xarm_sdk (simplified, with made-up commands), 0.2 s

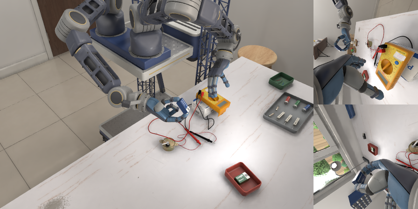R 421 548 219, -46 67 58, -11 60 -79, 39, tips 13 16 104, 20 68 105, 5 68 105, -9 36 47. L 163 520 131, 5 47 -88, -100 3 -4, 81, tips 12 10 103, 18 -89 104, 3 -89 106, -11 -90 102. Camera 914 975 791, -51 -56 -66, -73 68 -1
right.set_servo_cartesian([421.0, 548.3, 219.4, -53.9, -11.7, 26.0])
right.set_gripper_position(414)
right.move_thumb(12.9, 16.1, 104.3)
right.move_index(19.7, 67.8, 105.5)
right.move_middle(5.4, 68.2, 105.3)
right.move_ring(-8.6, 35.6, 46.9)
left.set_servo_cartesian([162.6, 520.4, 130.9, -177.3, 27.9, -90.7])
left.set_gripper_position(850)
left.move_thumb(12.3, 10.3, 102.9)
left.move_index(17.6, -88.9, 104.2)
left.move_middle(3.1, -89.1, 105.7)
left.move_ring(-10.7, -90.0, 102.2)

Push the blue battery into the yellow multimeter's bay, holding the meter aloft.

right.set_servo_cartesian([421.0, 548.3, 219.4, -53.9, -11.7, 25.9])
right.set_gripper_position(262)
right.move_thumb(16.0, 47.8, 93.0)
right.move_index(18.4, 50.3, 102.4)
right.move_middle(5.0, 50.1, 100.0)
right.move_ring(-8.6, 35.6, 46.8)
left.set_servo_cartesian([161.2, 521.9, 111.1, -177.8, 28.1, -90.4])
left.move_thumb(12.4, 10.4, 102.9)
left.move_index(17.5, -88.0, 104.5)
left.move_middle(3.2, -89.3, 105.7)
left.move_ring(-10.6, -89.4, 102.3)
